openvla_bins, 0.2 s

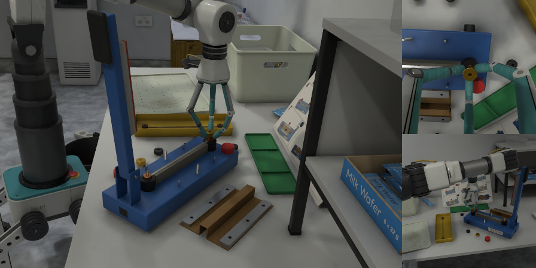R 24 -4 1073, -4 89 45, 90 -17 41, 18, tips 0 -14 199, 15 9 199, -13 8 199. Base. Camera 1282, 4 -89 -45

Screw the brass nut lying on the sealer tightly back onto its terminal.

129 128 128 125 199 165 5 128 128 128 128 128 128 128 128 128 128 128 128
